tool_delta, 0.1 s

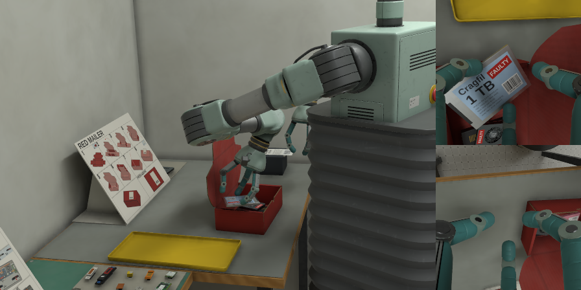R 253 570 1864, -16 97 -18, -71 -24 -67, 38, tips 0 -27 146, 23 13 147, -23 14 146. L 21 619 1615, -46 88 -9, -87 -47 -16, 66, tips 0 39 146, 37 -20 147, -37 -19 147. Base. Camera 1520, -1 28 96, 100 5 0

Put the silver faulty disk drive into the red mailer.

R500500500500500500501t500499500i500500500m500500500 L458472504500491515485t500500500i476505493m523504494 B500500500
